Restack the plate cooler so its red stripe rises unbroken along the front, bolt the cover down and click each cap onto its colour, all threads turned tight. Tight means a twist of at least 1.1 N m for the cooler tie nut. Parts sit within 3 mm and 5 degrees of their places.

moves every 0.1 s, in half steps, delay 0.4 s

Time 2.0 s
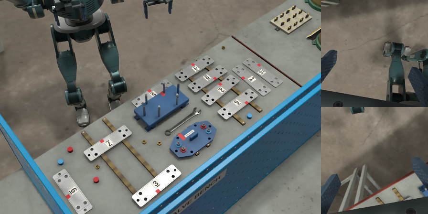C553 R397799604500600499596500528110e323758610 L495816637500600500404500471110e506773710

hold
R500496500 L500496500
R500484500e500484500 L500484500e500484500
R500466500e500466500 L500466500e500466500
R500452500e500454500 L500452500e500454500
R500444500e502452501 L500444500e497450501
R500448500e502454501 L500448500e498452499
R500456500e500456500 L500454500e500454500
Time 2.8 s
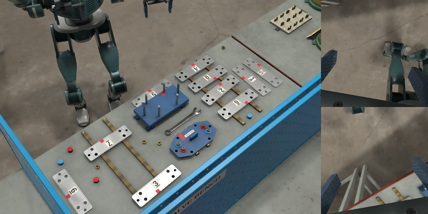C553 R397796604500600500596500528110e324757610 L495814637500600500404500471110e506772710

R500458500e500456500 L500458500e500456500
R500458500e500456500 L500458500e500456500
R500456500e500456500 L500458500e500456500
R500462500e498456499 L500462500e502458501
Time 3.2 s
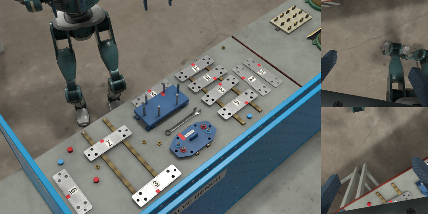C553 R397785604500600499596500528110e324748610 L495803637500600500404500471110e506762710

R500476500e497464498 L500476500e504468501
hold
hold
hold
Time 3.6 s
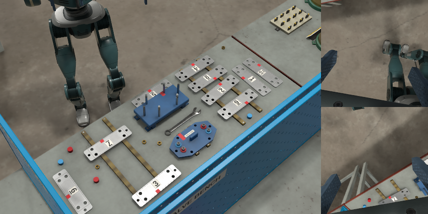C553 R397776604500600499596500528110e324738610 L495794637500600500404500471110e506753710

hold
hold
L500498500 B501500501
B507500503
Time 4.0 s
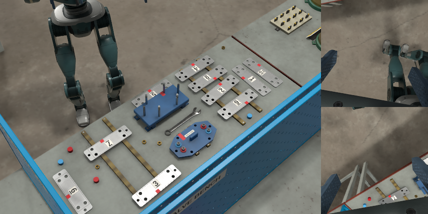C553 R397775604500600499596500528110e323734610 L495792637500600500404500471110e506749710

B515501508
B525501513
B535502518
B544502522
B551503525
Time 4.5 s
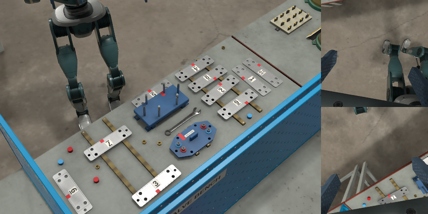C553 R398774603500600499596500529110e324734609 L496792636500600500404500471110e506749710

B557504529
B562505532
B566505534
B570505536
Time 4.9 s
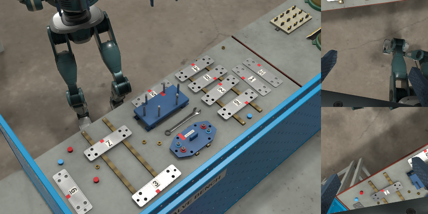C553 R408774589500600499594500534110e332734594 L504792628500600500406500466110e510749703

B573505537
B573505537
B572505537
B570505536
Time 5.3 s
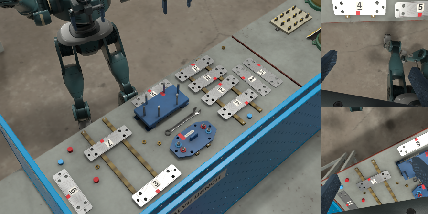C553 R427774568500600499590500543110e351734566 L519792615500600500410500457110e518749691

B567505534
B563505532
B557504529
B551503526
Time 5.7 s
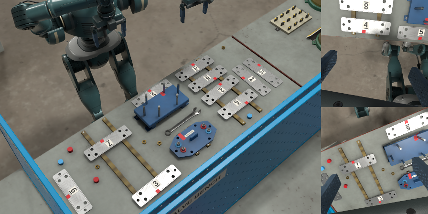C553 R452774544500600500585500552110e376734535 L538792602500600500415500448110e528749678

B543502522
B535502518
B526501514
B517501509
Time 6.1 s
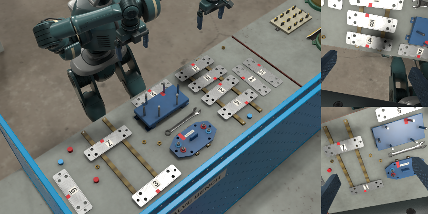C553 R474775528500600500580500560110e400734511 L555792592500600500420500440110e539749667

B507500504
hold
hold
hold
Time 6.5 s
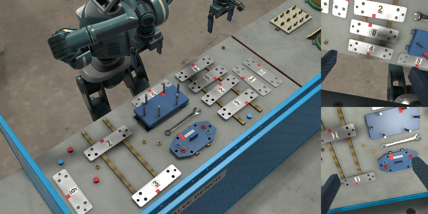C553 R487775519500600500577500564110e416734498 L565792588499600500423500436110e546749661

R502500499
hold
hold
hold
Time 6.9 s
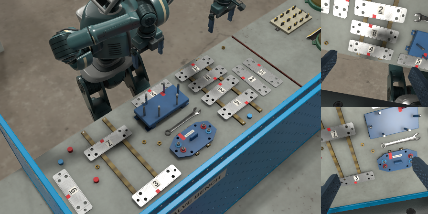C553 R487774519500600500577500564110e418734496 L565792588500600500423500436110e546749660

E493503
E472511
E446522
E430528
E437526
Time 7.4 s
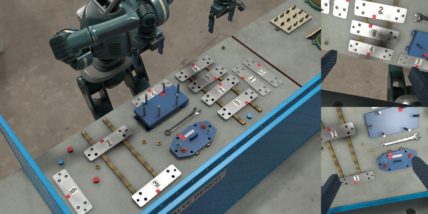C553 R487774519500600500577500564110e418734496 L565792588500600500423500436110e546749660

hold
hold
hold
hold
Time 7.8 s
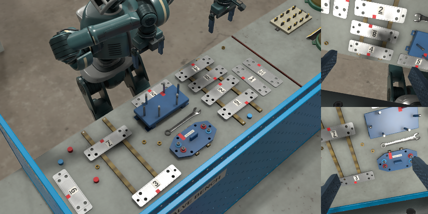C553 R488774519500600500577500564110e418734496 L565792588500600500423500436110e546749660

hold
hold
hold
hold
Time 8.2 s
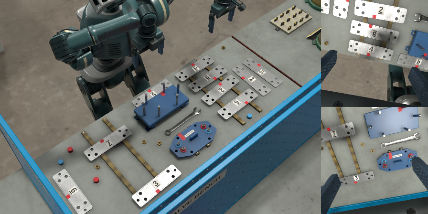C553 R488774519500600500577500564110e418734496 L565792588500600500423500436110e546749660

L503500503
L510502506497496500500
L520502514494494500500e498512514
L527504520494492500500e496514520
L536506525493490499500e496518523
L541510529492488501500e497526526
L546514536490488502500e497532529
L549522538489486504500e498540530
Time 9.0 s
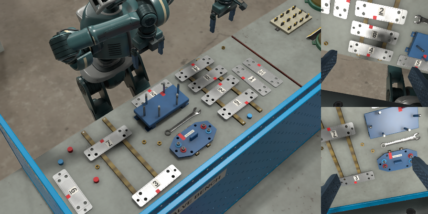C553 R488774519500600500577500564110e418734496 L567792589499600498425498434110e546751662

L552528541489486504500e501544530
L553536539489488504500e504550527
L553544539489488504500
L550554534490490505500
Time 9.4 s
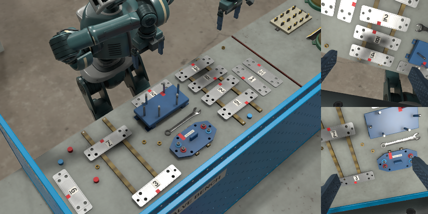C553 R488774519500600500577500564110e418734496 L575794595499600492430493429110e546756667

L548562527492492506500e512560510
L546568520494494508500e519566503
L543574510495498506500e522566495
L538576501496502505500e523556488
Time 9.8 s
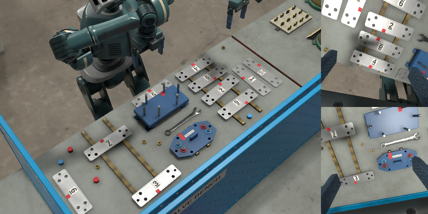C553 R488774519501600500577500564110e418734496 L586801604497598483438485423110e546766673

L532576490499504504500e525552482
L530574483502506504500e528548474
L529568475504510501500e530542465
L526562469506512500500e532536462
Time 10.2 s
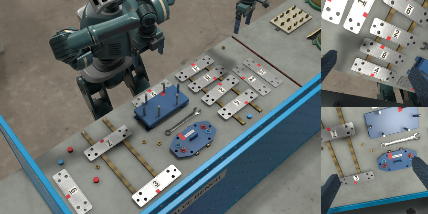C553 R488774519501600500577500564110e418734496 L596815608493597477442477422110e550779674

Re500498500 L523552467508514496500e529524459
L523544467510514495500e530516458
L527534465512516492500e527508455
L526530467514514493500e526502454
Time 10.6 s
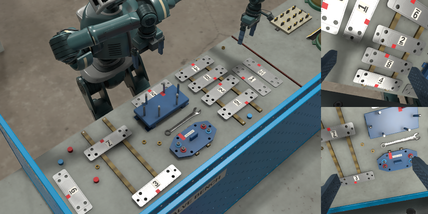C553 R488774519500600500577500564110e418734496 L603830605489597477439475425110e555789668

Re500498497 L523520472512514492500e521496460
L522512477511512491500e520494464
L522504480511512491500e516492469
L521502484511510491500e513492472
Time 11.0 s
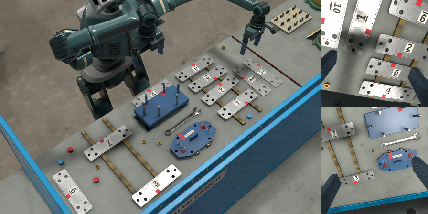C553 R488774519500600500577500564110e418734496 L608839598490598484431482430110e561793659

L519498487511508491500e512490476
L515498492509506492500e509490484
L511496493505504494500e506492487
L508498496503502497500e504496493
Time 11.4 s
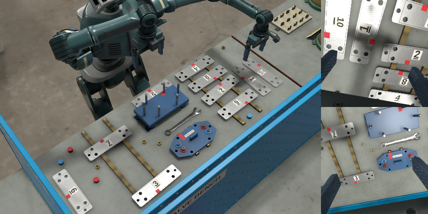C553 R488774519500600500577500564110e418734496 L612843593494600493424491435110e565792651

Le501498496
hold
hold
R500488487500502500466 L498498499500500500466
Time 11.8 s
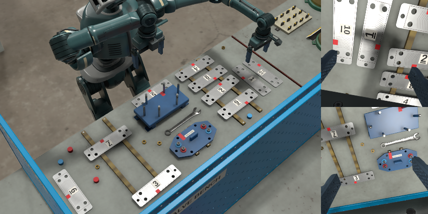C553 R488774519500600500577500564110e418734496 L616842591500600500421499439110e566790647

R503480471500506500500 L498502499
R505506447500516500500 L498530499
R505546429500526500500 L497564500
R506572419500532500500 L496586499500502500500
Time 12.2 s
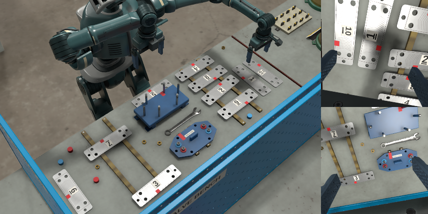C553 R488774519500600500577500564110e418734496 L616842591500600500421500439110e567790646

R506578419500534500500e489532473 L497588497
R505578423500534500500e491530477 L498588499e503518490
R506580424500534500500e494530476 L499588502
R506580424500534500500 L498584499
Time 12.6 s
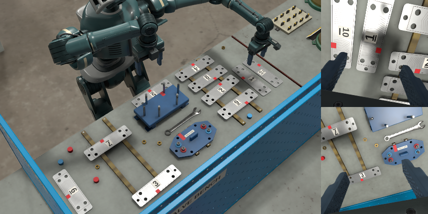C553 R488778507500600500585500553077e417736493 L616851590500600500421500439077e567792647

R505582423498534499500 L497582500
R505580426498534499500 L498564499
R505580426500534500500 L500546500
R505580426500534500500 L501524498500502500500
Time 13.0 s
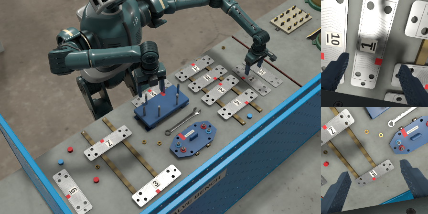C553 R490795491500600500595500531076e415743487 L615869590500600500420500439076e567796645

R506582424500534500500e516534484
R506582424498534499500
R507580427498534499500
R507580427500534500500
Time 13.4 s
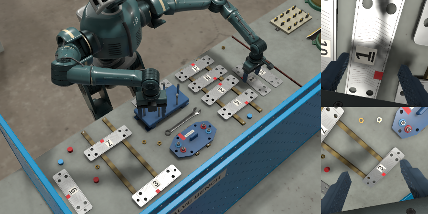C553 R491812475500600500600500506076e416751482 L615881590500600500420500439076e567800642

R507582427500534500500
R505584429500534500500
R505586431498532499500e529564488
R506588437498532499500e532570490
